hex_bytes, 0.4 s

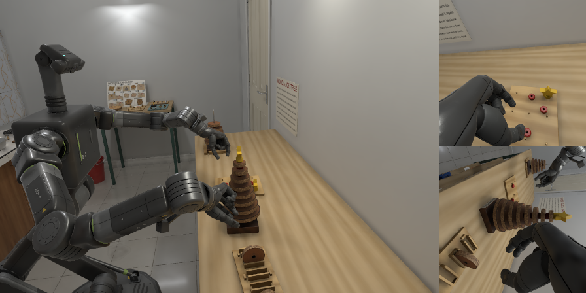R 11 447 632, 66 75 10, -16 0 99, 28, tips 15 26 124, 24 68 125, 6 69 125, -10 40 66, -21 39 60. L -15 466 1127, 22 91 -34, -84 0 -54, 20, tips 15 -23 124, 15 -71 125, 6 -43 74, -10 -40 66, -21 -39 60. Base. Camera 628, -2 35 94, 100 6 0

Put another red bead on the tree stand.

A12805A4E800800800B5C8008008008008008008008008008008008008008008006EF810B0D81B7F67A3CB5800800800800800800800800800800800800800800800800800800
